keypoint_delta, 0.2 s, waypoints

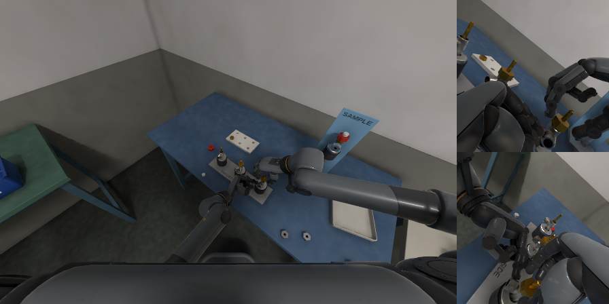R 149 570 306, 1 100 0, -79 1 61, 32, tips 17 22 123, 26 71 125, 6 71 124, -13 41 66. L 115 611 302, 96 26 9, 9 0 -100, 0, tips 23 -44 81, 24 -48 124, 6 -44 75, -13 -40 67. Base. Head 0 52. Camera 697, 0 79 62, 100 0 0

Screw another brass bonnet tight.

R501499501511500533489500469t499500500i500500500m500499500r500500500 L499501500500498500500498500t500500499i500501500m500500500r500500500 B500500500 E498500
